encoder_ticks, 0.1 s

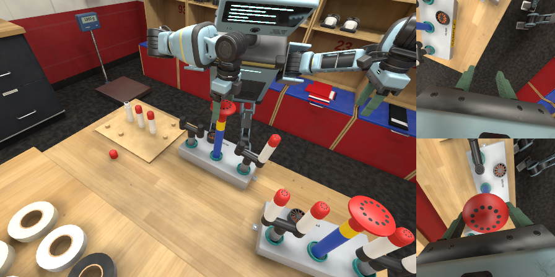R joints 146 18 -88 80 -70 101 -3, 537 -66 311, 0 1 -100, -92 39 0, 87. L joints 159 48 -95 76 109 -115 -65, 530 360 392, 0 0 -100, -99 12 0, 49. Torso joints 306. Base. Camera 1097 -60 705, -72 -6 -70, -15 99 7
3710,2248,1043,2953,1250,3203,2017,87,3851,2594,967,2916,3286,734,1307,49,306,0,0,2048

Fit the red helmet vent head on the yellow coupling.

3709,2249,1043,2955,1250,3201,2018,104,3851,2594,967,2916,3286,734,1307,49,306,0,0,2048
